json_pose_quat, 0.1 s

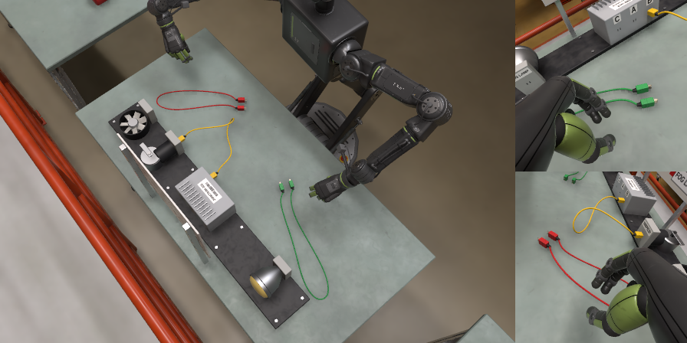R 425 -332 161, -28 14 -95, 45 89 0, 25, tips 15 27 124, 24 66 125, 6 67 125, -10 40 66, -21 39 60. L 345 427 118, -4 -32 -95, -99 12 0, 22, tips 15 -28 124, 24 -65 126, 6 -65 125, -10 -40 66, -22 -39 59. Base. Camera 871 884 1787, -21 -35 -91, -82 58 -3
{"right": {"position": [0.425, -0.332, 0.161], "rotation": [0.156, -0.226, -0.961, -0.038], "gripper": 0.025, "thumb": [0.015, 0.027, 0.124], "index": [0.024, 0.066, 0.125], "middle": [0.006, 0.067, 0.125], "ring": [-0.010, 0.040, 0.066], "little": [-0.021, 0.039, 0.060]}, "left": {"position": [0.345, 0.427, 0.118], "rotation": [0.125, 0.655, -0.738, 0.108], "gripper": 0.022, "thumb": [0.015, -0.028, 0.124], "index": [0.024, -0.065, 0.126], "middle": [0.006, -0.065, 0.125], "ring": [-0.010, -0.040, 0.066], "little": [-0.022, -0.039, 0.059]}, "base": [0.000, 0.000, 0.000]}

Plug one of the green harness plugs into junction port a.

{"right": {"little": [-0.021, 0.039, 0.059]}, "left": {"position": [0.344, 0.427, 0.118], "rotation": [0.124, 0.655, -0.738, 0.107], "index": [0.024, -0.066, 0.125], "little": [-0.021, -0.040, 0.060]}, "base": [0.009, 0.000, -0.098]}
